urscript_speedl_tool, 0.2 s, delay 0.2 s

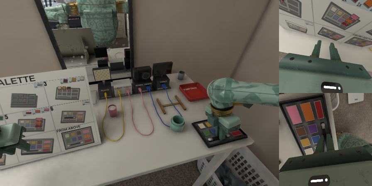R 322 458 308, 26 95 -14, 24 -21 -95, 9. L -366 382 208, -10 95 28, 95 1 31, 29. Base. Camera 488, 0 62 78, 100 0 0

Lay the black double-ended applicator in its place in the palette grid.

speedl(in_tool([0.002, 0.001, 0.006, 0.01, 0.14, -0.01]), a=5) # right
rq_move(255) # right
speedl(in_tool([0.000, 0.000, 0.000, 0.00, 0.00, 0.00]), a=5) # left
rq_move(189) # left
set_base([0.000, 0.000, 0.00])
